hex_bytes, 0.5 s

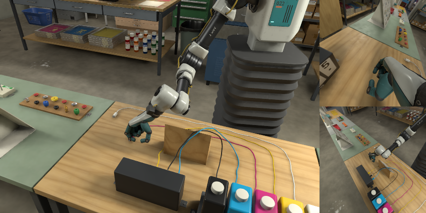R -66 651 694, 2 95 -31, -94 12 32, 10, tips 17 30 106, 17 65 108, 7 44 74, -10 40 64, -21 39 59. Base. Camera 703, 2 56 83, 100 -3 0

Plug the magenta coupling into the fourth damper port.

426AAF7416D680B76CE668008008008008008008008008008007FF80F7FC7FD80F800800800
